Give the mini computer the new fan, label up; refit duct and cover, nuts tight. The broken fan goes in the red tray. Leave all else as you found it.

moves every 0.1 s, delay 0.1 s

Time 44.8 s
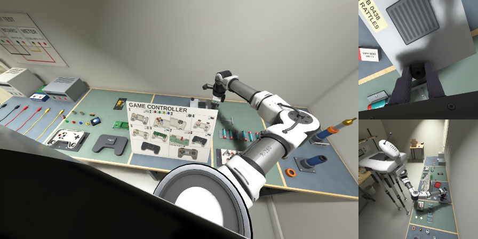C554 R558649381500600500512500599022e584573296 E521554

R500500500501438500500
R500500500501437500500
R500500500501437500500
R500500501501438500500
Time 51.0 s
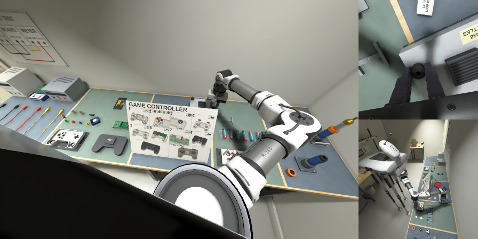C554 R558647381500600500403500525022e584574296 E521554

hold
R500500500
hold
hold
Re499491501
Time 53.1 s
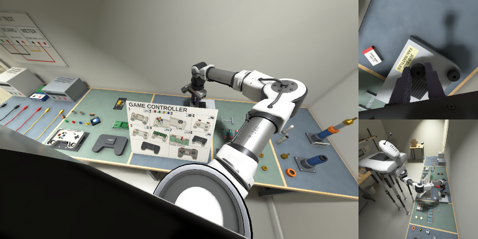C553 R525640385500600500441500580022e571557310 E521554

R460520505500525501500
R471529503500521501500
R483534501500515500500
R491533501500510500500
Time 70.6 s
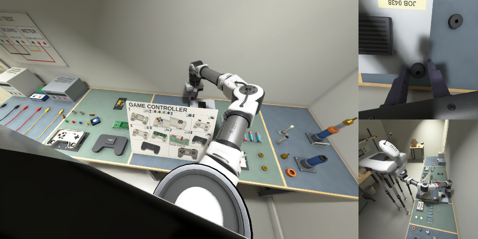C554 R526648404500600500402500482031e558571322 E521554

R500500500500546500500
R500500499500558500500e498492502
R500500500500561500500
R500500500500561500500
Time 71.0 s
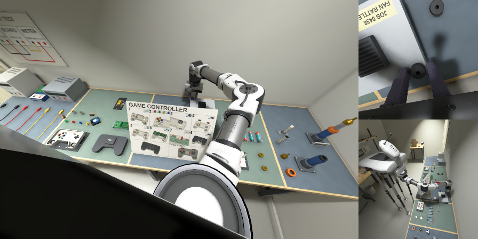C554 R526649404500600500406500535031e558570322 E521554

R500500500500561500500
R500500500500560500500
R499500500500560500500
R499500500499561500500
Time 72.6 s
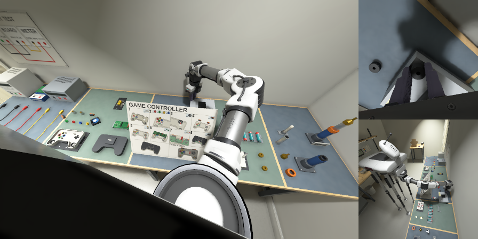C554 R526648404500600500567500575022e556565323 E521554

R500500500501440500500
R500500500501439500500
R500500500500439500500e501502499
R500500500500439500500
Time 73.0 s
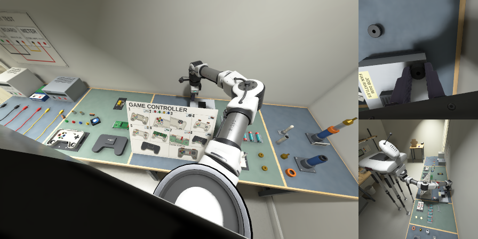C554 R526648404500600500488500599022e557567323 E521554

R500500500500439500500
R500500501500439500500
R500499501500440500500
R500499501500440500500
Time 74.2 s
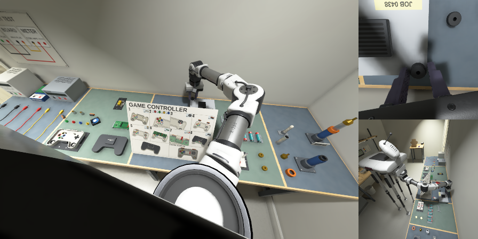C553 R526648404500600500400500504031e558570322 E521554

R500500499500561500500
R500500499500561500500
R499500500500561500500e497491501
R499500500500561500500
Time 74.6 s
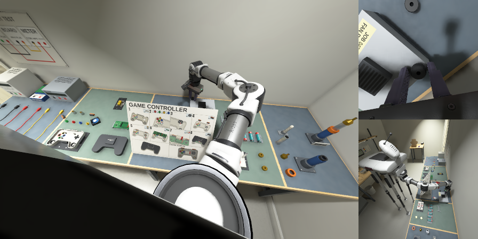C553 R526648404500600500431500572031e557569322 E521554

R500500500500561500500
R500500500500561500500
R500500500500557501481
R500500500500537500500
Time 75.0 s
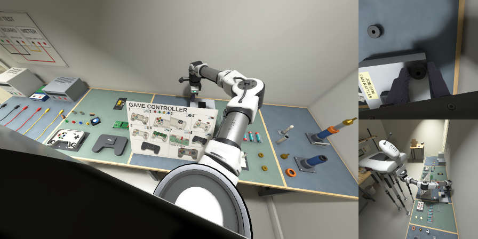C554 R526648404500600500521500598031e556565323 E521554

R501500500
R500500500500502500500
hold
R500500500
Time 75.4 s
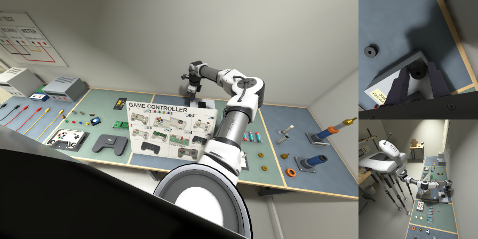C554 R526648404500600500542500591031e556565323 E521554

hold
hold
hold
hold
R500500500500476500500
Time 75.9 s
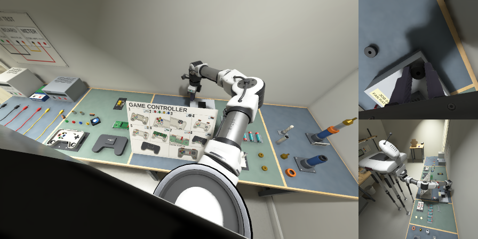C554 R526649404500600500542500591022e556565323 E521554

R500500500500451500500
R500499500500440500500
R500499500500439500500
R500499500500439500500
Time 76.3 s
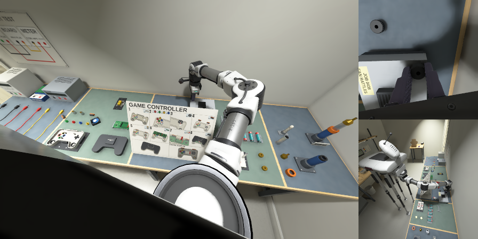C554 R526648404500600500468500595022e557568323 E521554

R500499500500439500500
R500499500500439500500
R500499500501439500500
R500499501500439500500
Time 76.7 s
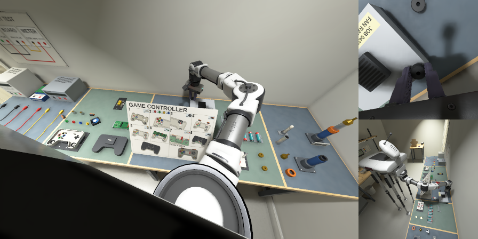C554 R526648404500600500411500546022e557569322 E521554

R500499501500443500510
R500499501500463500509
R500499501500485500500
hold
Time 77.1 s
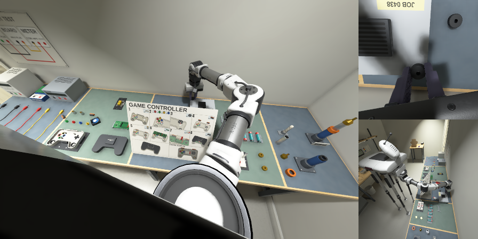C554 R526648404501600499402500482023e558571322 E521554

hold
hold
R500501499500504500500
R500501499500524500500
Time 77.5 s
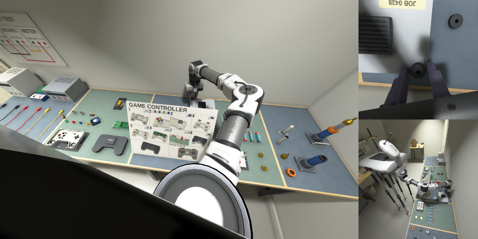C554 R526648404500600500401500483031e558571322 E521554

R500500500500547500500e499495500
R500500500500559500500
R500500500500561500500
R500500500500561500500
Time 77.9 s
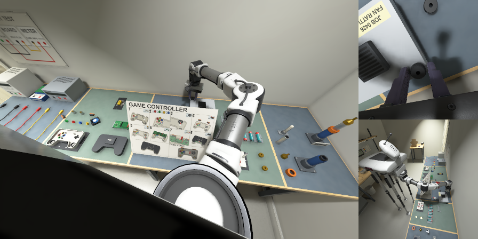C554 R526648404500600500411500546031e557569322 E521554

R500500500500561500500
R500500500500561500500
R500500500500561500500
R500500500500561500500e498491500
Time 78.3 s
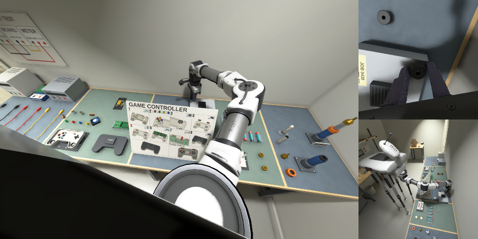C554 R526648404500600500478500598031e557568323 E521554

R500500500500557500482
R500500500500537500500
R500500500
hold
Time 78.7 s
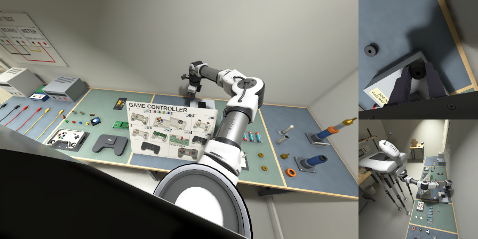C553 R526648404500600500542500591023e556565323 E521554

R500500500500496500500
R500500500500476500500
R500500500500453500500
R500499500500441500500
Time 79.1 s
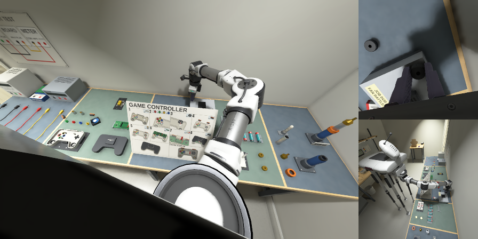C554 R526648404500600500510500599022e556566323 E521554

R500499500500439500500
R500499500500439500500
R500499500501439500500
R500499500501439500500
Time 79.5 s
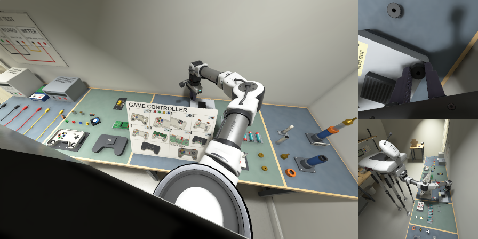C554 R526648404500600500439500579022e557568323 E521554

R500499500500439500500
R500499501500439500500
R500499501500443500510
R500499501500463500509
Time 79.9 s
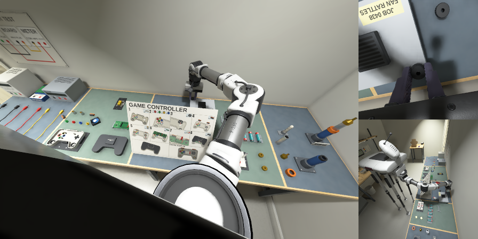C553 R526648404500600500400500495022e558571322 E521554

hold
hold
R500501499500504500500
R500501499500524500500
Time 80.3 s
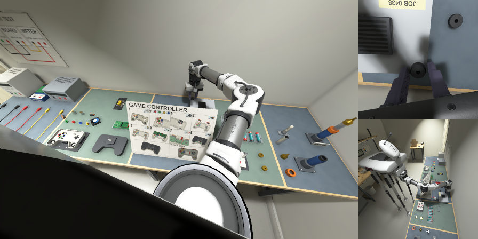C553 R526648404500600500402500482031e558571322 E521554

R500500500500547500500
R500500500500559500500e498493501
R500500500500561500500
R500500500500561500500
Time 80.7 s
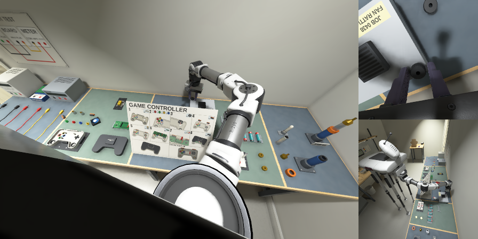C554 R526649404501600500417501556031e557569322 E521554

R499500500500561500500
R500500500500561500500
R500500500500561500500
R500500500500561500500
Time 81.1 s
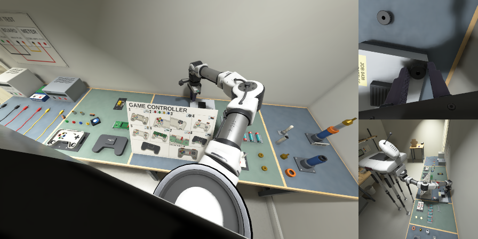C554 R526649404500600500489500599031e557568323 E521554

R500500500500557500482
R500500500500537500500
hold
hold
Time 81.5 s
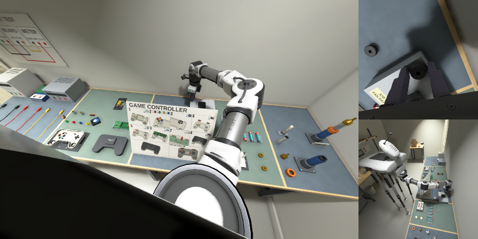C554 R526649404500600500542500591031e556566323 E521554

hold
hold
R500500500500496500500
R500500500500476500500
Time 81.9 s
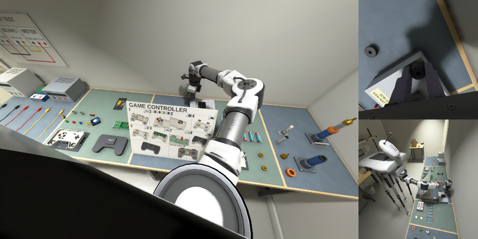C554 R526649404500600500542500591022e556566323 E521554

R500500500500454500500e501502499
R500500500500442500500
R500500500500439500500
R500500500500439501500
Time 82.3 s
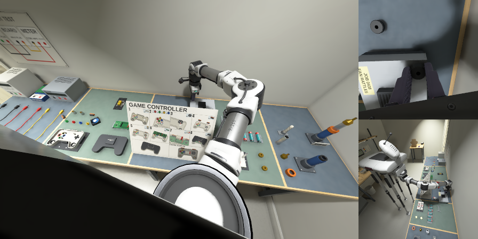C553 R526648404500600500479500598022e557567323 E521554

R500500500500439501500
R500500501500439500500
R500500501501438500500
R500500501501438500500
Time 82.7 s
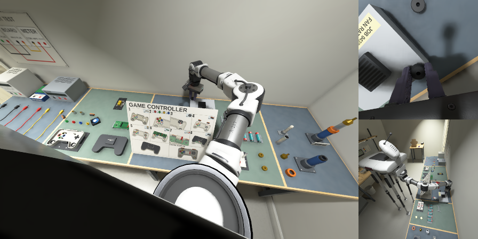C553 R526648404500600499411501546022e557570323 E521554

R500500500500443500500
R500498500500464500500
R500497500500486500500
R500497501
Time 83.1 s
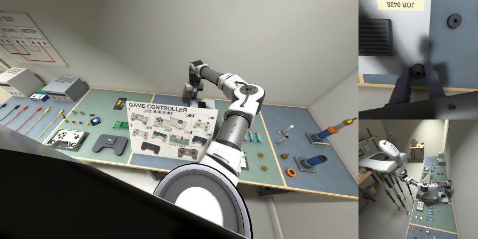C554 R526648404500600500402500483022e558571322 E521554

hold
hold
R499490500500513500500
R496481500500528500500
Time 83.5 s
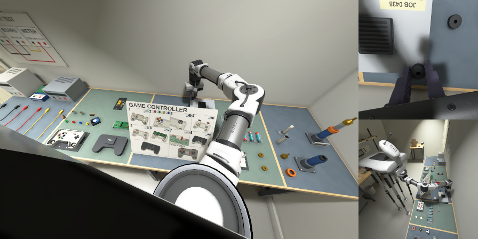C554 R526646404500600500401500488022e558570322 E521554

R488481499500543500500
R479488498500552500500e491484504
R473496498500557500500e489487505
R472504498500558500500
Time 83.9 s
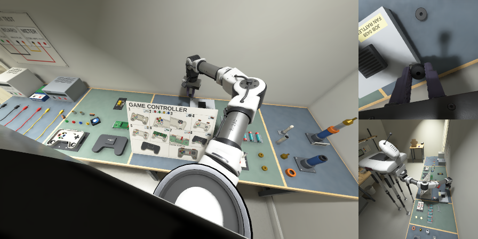C554 R520640404500600500411500546022e556565323 E521554

R477518498500554500500
R483531498500549500500
R490536499500539501500
R495535500500530501500
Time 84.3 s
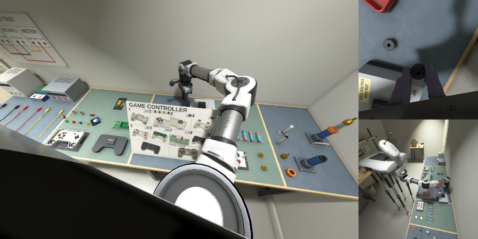C554 R511649403500600500466500594022e551566326 E521554

R499531500500522500500
R499527500500516500500
R500519500500509500500
R500512500
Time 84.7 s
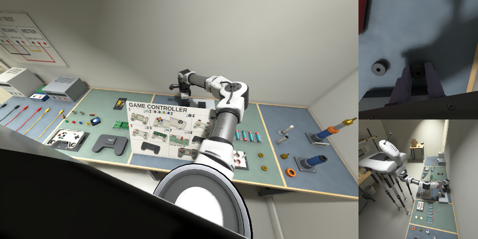C554 R510662403500600500494500600022e549573327 E521554

R500505500
hold
hold
R500502500
R500501500500500500513
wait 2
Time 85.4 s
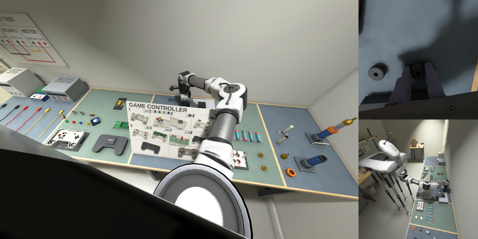C553 R510663403500600500496500600022e549574328 E521554

hold
R500500500
hold
hold
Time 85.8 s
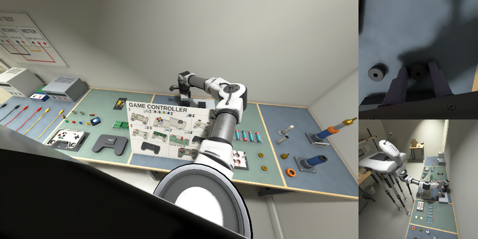C554 R510663403500600500496500600035e549574328 E521554

hold
R500489500500503501500
R500476499500508503500
R504462498501519506500
R509456495501529509500
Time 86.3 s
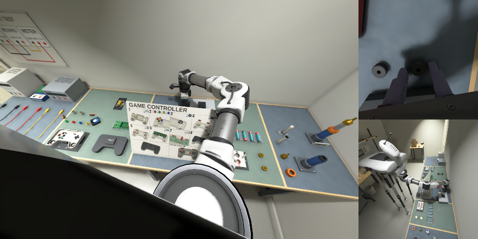C554 R510657403497600500504500600035e552570325 E521554

R518459492504541513500
R526469489507549515530
R534481487510553515500e547473453
R536489486512553513500e539470452
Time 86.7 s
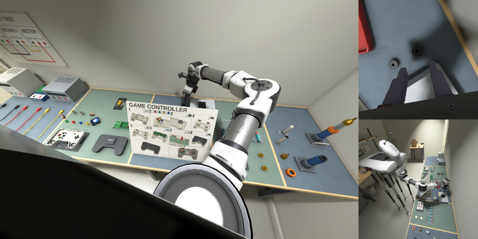C554 R517643400484598512553498585035e566562315 E521554

R535495487512549510500
R532497488512543507500e515471469
R530499490512539505500e513484475
R528499490511535503500e517504477
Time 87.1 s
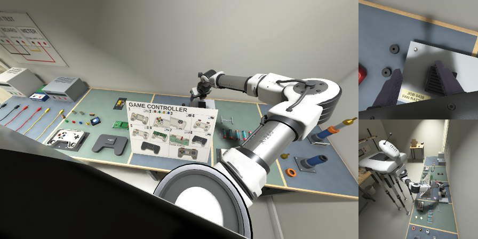C553 R532639395488591540595499531062e577549299 E521554

R524498493509529501500e515513483
R514498497506517500500
hold
R501500500
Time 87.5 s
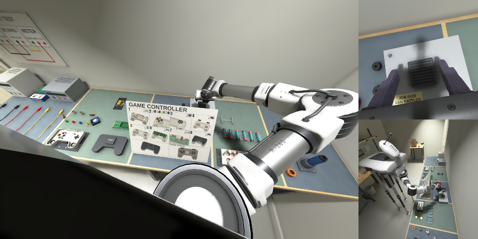C553 R541638392505584553600500491065e583551292 E521554

hold
hold
R500510500
R500519501
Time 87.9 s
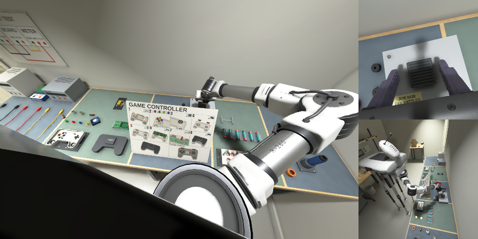C553 R541638392505584554600500491065e583552292 E521554

R501524501
R501521501
R500512500
R500504500
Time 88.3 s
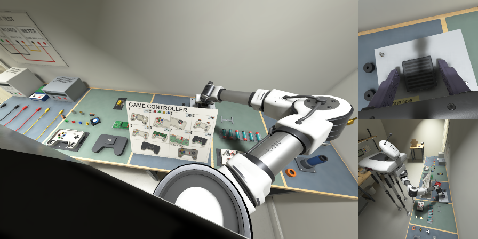C554 R541647392505584553600500491065e583557293 E521554

hold
R500500500500500500474
hold
hold
hold
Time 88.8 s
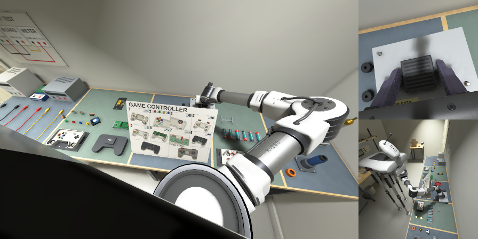C554 R541648392505584554600500491053e584558293 E521554

hold
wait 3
R500488500
R501475500
R509463500e499472489
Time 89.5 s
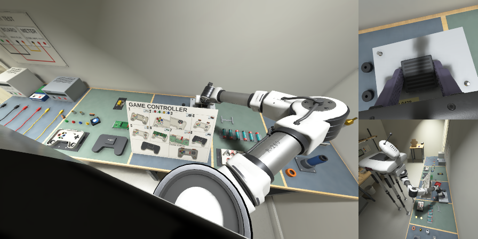C554 R541646392505584553600500491051e583557293 E521554

R519460499
R535469500500501500500
R549482500
R557492500500501500500
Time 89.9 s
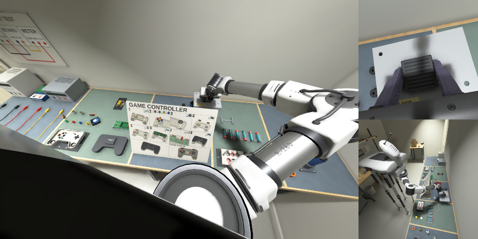C553 R549632392505584553600500490051e584548287 E521554

R558496500500501500500
R558498500
R558499500500501500500
R558500500500502500500
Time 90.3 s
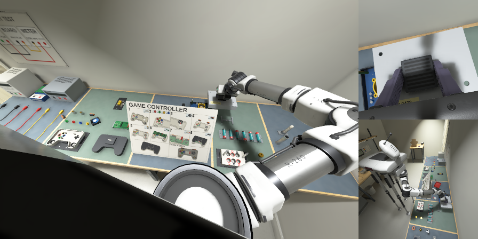C554 R573630392506585553599500489051e589550278 E521554

R558501500
R557506500
R556511500501501499500
R549519500
